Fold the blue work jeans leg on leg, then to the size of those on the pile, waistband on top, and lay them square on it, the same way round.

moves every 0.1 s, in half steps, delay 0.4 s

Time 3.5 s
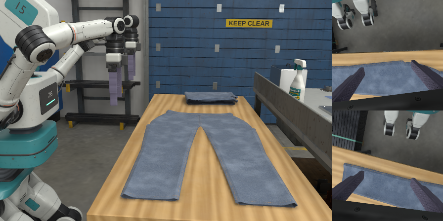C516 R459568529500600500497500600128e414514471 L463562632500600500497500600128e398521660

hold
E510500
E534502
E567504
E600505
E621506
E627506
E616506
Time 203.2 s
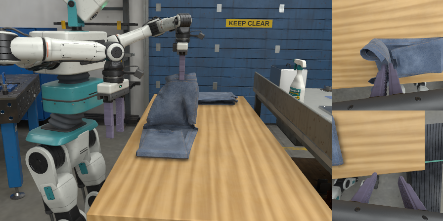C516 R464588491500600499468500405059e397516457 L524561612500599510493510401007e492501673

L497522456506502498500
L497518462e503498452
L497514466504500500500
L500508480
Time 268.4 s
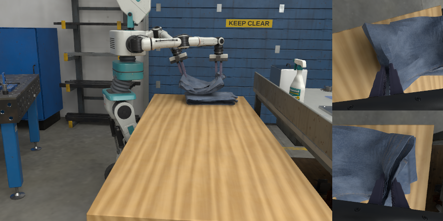C516 R603591813506600498597493478017e533524777 L542591825534594493591466479009e486510897

R526504492500486484500 L520508464500486500500
R526504494500488484500 L518506466500488500500
R522504494500488484500 L518506468500488500500
R520504494500490486500 L516506472498490500500
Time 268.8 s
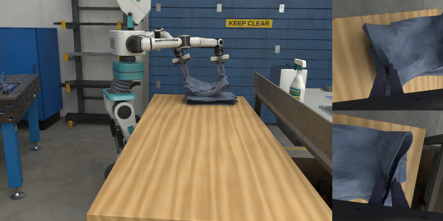C516 R609593811519598497598481489017e534524772 L547593816535594497593465489009e490512885

R518504496500490488500 L514506476498490500500
R514502498500492490500 L510504480500492500500
R508500498 L504502488
hold
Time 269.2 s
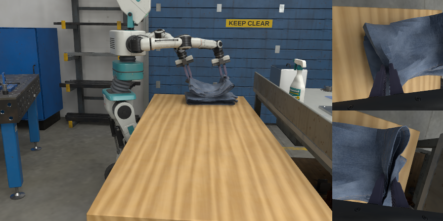C516 R614594810529596499596471498017e535524765 L552595809535594500594465497009e492515874

hold
hold
hold
hold
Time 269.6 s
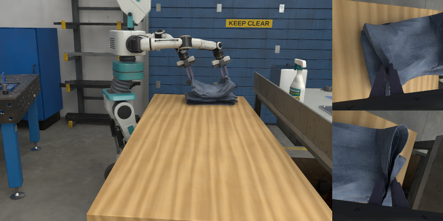C516 R617595809533594501594467502017e536524762 L554596805535594501594465501009e493517868

R500496502
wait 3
R502502500 L496502500
R502506500 L496508500
R502512500 L496514500
R502514500 L496516498498498502500
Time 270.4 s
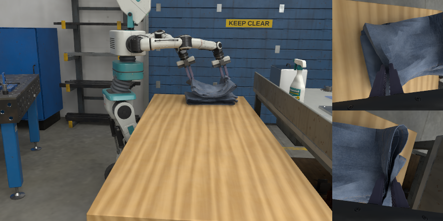C516 R616595809533594501594467502017e536524762 L554596805535594501594465501009e493517868

R502516500500500500500 L494516498
R502516500 L494518498500500502500
R500518500 L494520500
R502522498 L496522500
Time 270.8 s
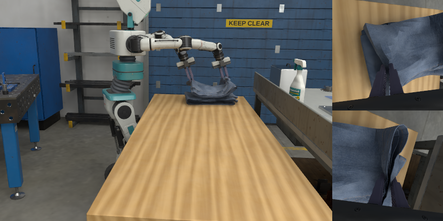C516 R617598809533594501594467501017e536525762 L554598805535594501594465501009e493518868

R502522498 L496522498
R502522500498498500500 L496520498
R502522500 L496522500e502522502
R502524500500500500500 L496522500e502528504
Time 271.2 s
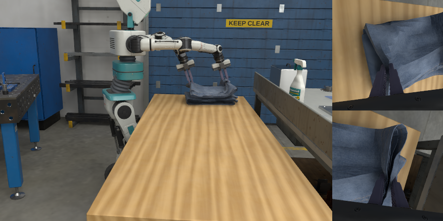C516 R617602809533595501595467501017e536527763 L553603805534594501594466501009e493520868

R502522498 L498522500
R502520498 L498520498
R502520498 L498518498
R502520500 L498518500
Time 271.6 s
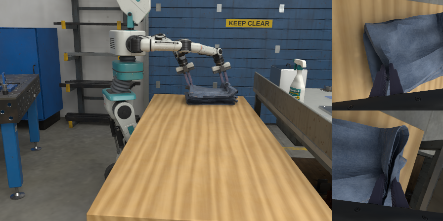C516 R617607809532595501595468502017e535530765 L552608805534594501594466501009e494524868

R500518500 L498516500
R500518500 L496514500
hold
R498514500
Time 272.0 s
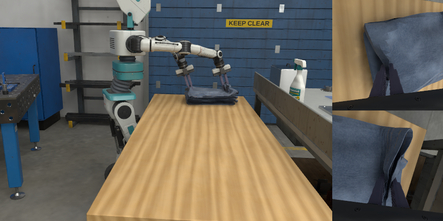C516 R618611809533595501595467502017e535533766 L552612805534594501594466502009e494527868

hold
hold
R498514500
hold
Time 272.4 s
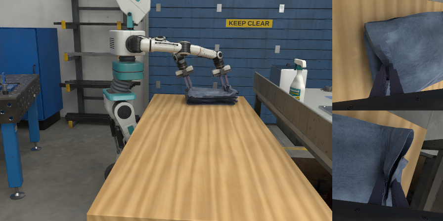C516 R618612809533594501594467502017e535534767 L552613805535594501594465502009e494528868

hold
R502502500498500500512 L494502500500500502513
R506490500500500496522 L488496500500500502522
R510490500500500494500 L486496500
R514492500500500494531 L484500498500500504531
R514494500500500494500 L488500500
R510496502500500494522 L490498502500500502509
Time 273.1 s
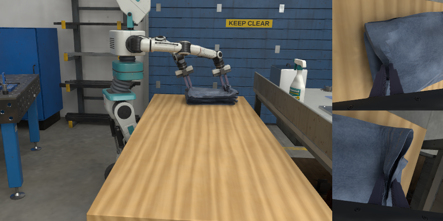C516 R618611809533594500594467502018e535534767 L552613805536593501593464502009e494528868

R510494502500500494500 L490498500500500500500
R508494500500500494509 L490500500500500500510
R510494500500500494500 L490502502
R510496500500500494510 L490500502500500500509
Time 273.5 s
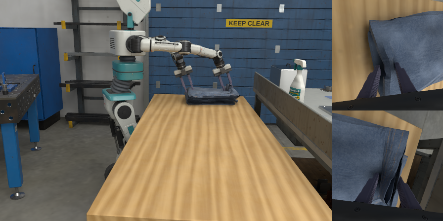C516 R621609809537593501593463502057e535533766 L549613805534594501594466502049e494527869

R510494500500500494500 L490500500
R508496500500500496500 L492500500
L496500500
R502500500500500498500 L498500500
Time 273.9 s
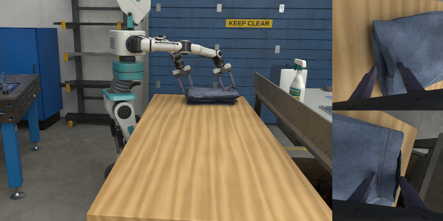C516 R623608809541591501591459502075e535532765 L547613805534594501594466502068e494527870

R506500500500500496500 L492498500
R510498500500500494500 L486494500e500502508
R514498502500500492500 L482492500e500508512
R516494500500500492500 L480490500e500508512
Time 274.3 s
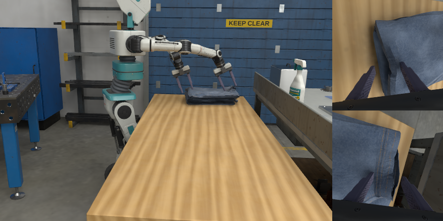C516 R624607809543590501590457502076e535532765 L545612805534594501594466501068e494526870

R518492500500500490500 L478486498e500506510
R520488500500500488500e502498498 L478484498e500518514
R518484500502500488500e502490492 L480478500e500524516
R516476502502498490500 L482474500e498518516
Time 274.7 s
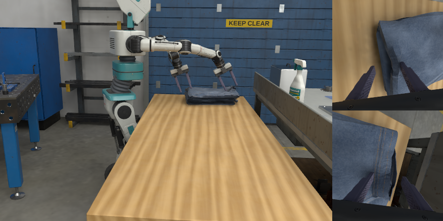C516 R626607809548588501588452502076e535532764 L542611805535594501594465502068e494527872

R510468500500500492500 L484472500500500502500e498514510
R506464498500500494500 L486472500e500502504
R504460500500500496500 L488472500e500492504
R502462500500500498500 L488470500500500502500e500492504
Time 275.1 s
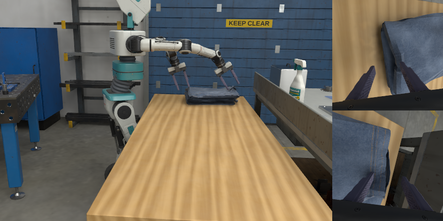C516 R630604809555584501584445501076e535531763 L537607805534594500594466501068e493530875

R502458502500500498500 L490470500
R500464500 L494474500500500502500
R502466500500500498500 L496474500500500504500
R500470498 L498476500
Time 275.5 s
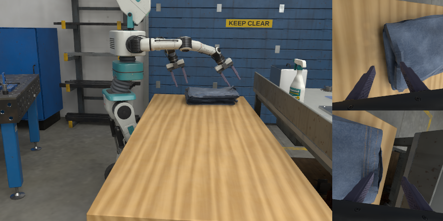C516 R631595809558582501582442502076e536526761 L534600805534594500594466502068e493531877

R500476498 L498480500
R500478500 L498484498
R500488502
L502498500
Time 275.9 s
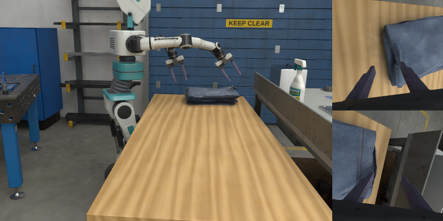C516 R632588809559581501581441502076e536522760 L533594805531595500595469502068e493528878

hold
hold
R486498486500500504503 L496496516502504502503
R472496472500502506505 L492494532502510504506
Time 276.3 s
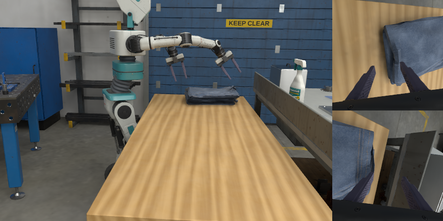C516 R632584809559581501581441502076e535520759 L533592805531595500595469502068e493527877

R464494464500502508500 L490492544500512504500
R458494460500502510504 L488492550500512504511
R454494454500502510500 L486490558502512502500
R450492448500502510504 L484488562502514502505
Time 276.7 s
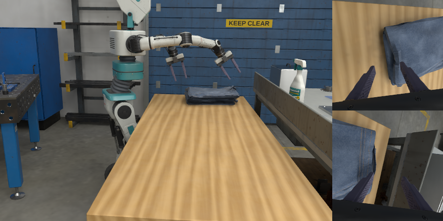C516 R630584807558582501582442502076e535519758 L532591807530595500595470499068e493526878

R444492444500502510500 L484486566502514504500
R440492442500502510505 L484486570502514506505
R440492440500502510500 L482488574502516506500
R438490436500502512505 L481488578502516504506
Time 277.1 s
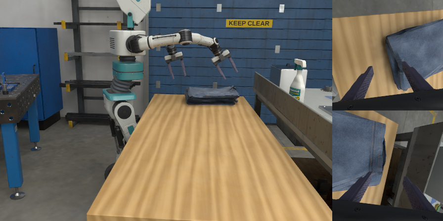C516 R620582798552585500585448500089e534515745 L530589819529596498595471490084e490526890

R434490434500502512500 L481486580502514504500
R432488432500502512505e460490430 L479484582502514504506
R432490430500502512500 L479484584502516504500e446492566
R432490432500502512506 L481484584502516504506e444490560
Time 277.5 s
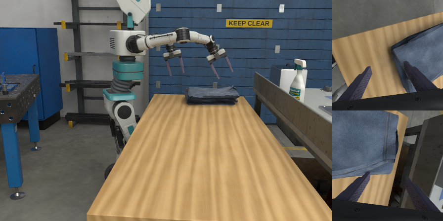C516 R607580785547588500588453499099e530512729 L526586834525597495594475478095e484525906

R432490430500504512500 L481484582502516504500
R432490430500504512504 L479486582502514506506
R434488434500502512500 L479486582502514506500
R436488434498502512505 L481486580502516504505
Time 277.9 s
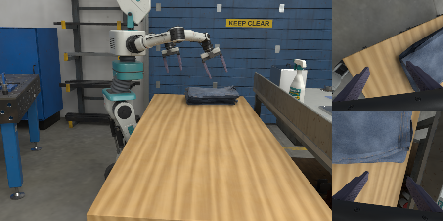C516 R593578770540592500592460498110e521511713 L521583852522597494592477467107e473524921

R438490436498502512500 L482486576502516504500
R440490440500502510504 L482486572504514504504
R444490444500502510500 L484488568504514504500
R448492446500502510503 L486488564502514504504
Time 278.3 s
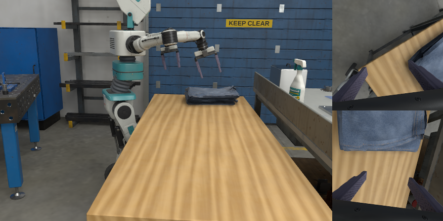C516 R578575755532595500595468496119e510515699 L517579870518598492588480457118e460523932

R454492452500502512500 L486490560502512504500
R458492456498502510500 L488490554502512502500
R462494462498502510500 L490492546502512502500
R468496468500502508500 L492494538502512504500
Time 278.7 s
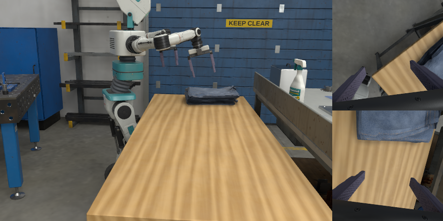C516 R565573743526597499596474494126e499521690 L513576886514599492583483446126e449524939

R482498482 L494496522
R494500494
hold
hold
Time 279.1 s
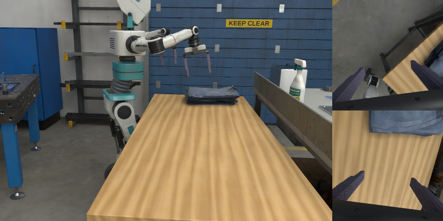C516 R556572734519598499598481493126e491526685 L510574897512599491578485439126e441524942

hold
hold
hold
hold
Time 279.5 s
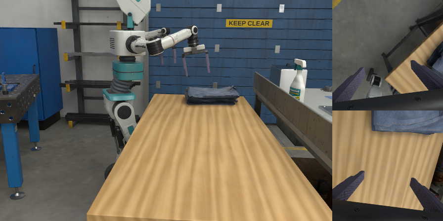C516 R555571732518598499598482493126e489527685 L510574898511599491577486437126e440524942

hold
hold
hold
hold
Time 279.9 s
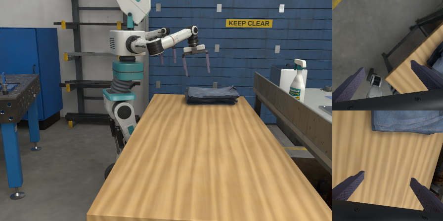C516 R555572732518598499598482493126e490527685 L510574898511599492577486437126e440524942

hold
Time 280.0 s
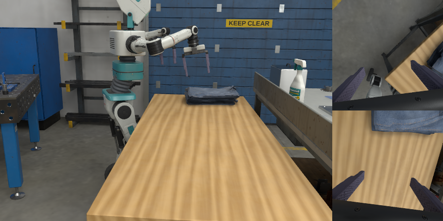C516 R555572732518598499598482493126e490527685 L510574898511599492577486437126e440524942

hold
hold
hold
hold
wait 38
done
